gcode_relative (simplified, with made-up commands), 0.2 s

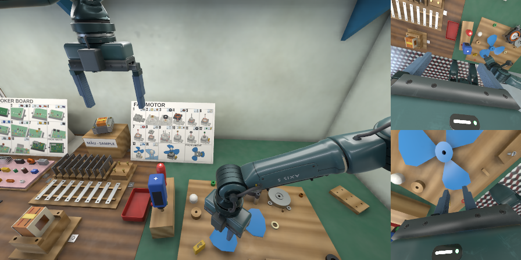R 363 -65 92, 1 -2 -100, -64 -77 1, 31. L 459 205 440, 0 0 -100, 0 -100 0, 110. Base. Camera 118 4 588, 84 4 -54, 5 -100 0

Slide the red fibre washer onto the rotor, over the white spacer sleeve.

T1 G91 G1 X-34.4 Y23.6 Z-17.7
